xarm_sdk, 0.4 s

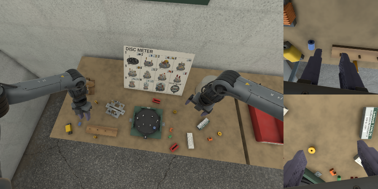R 480 -270 138, 0 0 -100, -56 -83 0, 94. L 363 376 69, -45 4 -89, -10 -99 1, 34. Base. Head 7 66. Camera 219 7 835, 40 5 -91, 12 -99 0
right.set_servo_cartesian([480.0, -269.7, 137.9, -179.8, 0.0, -34.2])
right.set_gripper_position(850)
left.set_servo_cartesian([363.0, 375.6, 69.0, 179.6, 26.5, -6.0])
left.set_gripper_position(306)
base.move(0.0, 0.0, 0.0)
head.move(7.0, 66.0)

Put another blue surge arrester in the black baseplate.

right.set_servo_cartesian([480.2, -269.9, 138.1, -179.8, 0.0, -34.2])
left.set_servo_cartesian([365.1, 423.6, 65.1, 179.9, 30.0, -5.0])
